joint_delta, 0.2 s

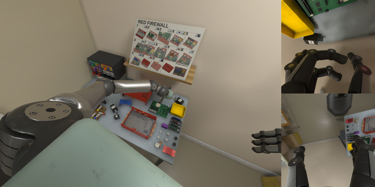R joints 153 53 -126 131 -81 37 70, 384 -272 1329, 0 0 -100, 0 100 0, 126, tips 0 -75 145, 23 74 147, 0 74 147, -23 74 147. L joints 52 34 -74 81 -26 -40 -7, 718 148 981, 67 -12 -74, 24 97 6, 109, tips 0 64 144, 23 22 97, 0 -62 147, -23 22 98. Torso joints 931. Base. Camera 119 43 1654, 53 36 -76, 56 -83 0

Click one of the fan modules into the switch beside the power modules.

R500500501502501501502500 L520458476448519516489498t500499500i500500500m500499500r500500500 B500500500
